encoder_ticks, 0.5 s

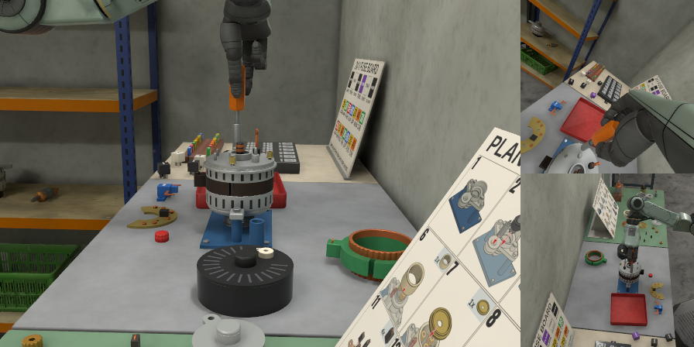R joints 26 27 86 38 -105 -71, 622 -130 256, 0 0 -100, 53 85 0, 29, tips 20 32 149, 31 83 150, 7 78 149, -13 50 71. Torso joints 817. Base. Camera 238 -950 323, 45 86 -25, 89 -46 2
2348,2358,3024,2482,858,1236,29,20,32,149,31,83,150,7,78,149,-13,50,71,817,0,0,2048

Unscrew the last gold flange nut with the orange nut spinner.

2302,2223,3235,2276,1045,1711,34,20,30,149,31,83,150,8,83,150,-13,48,79,817,0,0,2048
